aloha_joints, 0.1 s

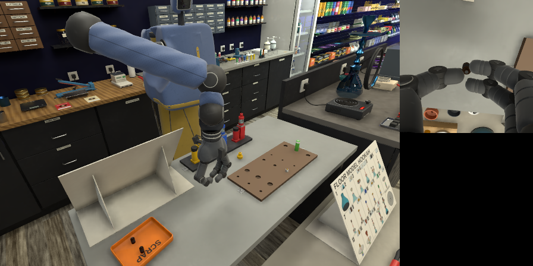R joints 112 33 -123 92 -69 18 40, 840 -250 112, -1 0 -100, -29 96 0, 4, tips 0 -15 159, 15 13 160, -15 10 160. Torso joints 688. Base. Camera 1379 -538 640, -80 37 -48, 44 89 -5
[1.958, 0.581, -2.152, 1.612, -1.207, 0.308, 0.701, 0.02, 0.000, -0.015, 0.159, 0.015, 0.013, 0.160, -0.015, 0.010, 0.160, 0.688, 0.000, 0.000, 0.000]

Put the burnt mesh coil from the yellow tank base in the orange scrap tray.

[1.967, 0.627, -2.193, 1.579, -1.196, 0.309, 0.602, 0.00, 0.000, -0.013, 0.158, 0.015, 0.011, 0.160, -0.015, 0.009, 0.159, 0.687, 0.000, 0.000, 0.000]
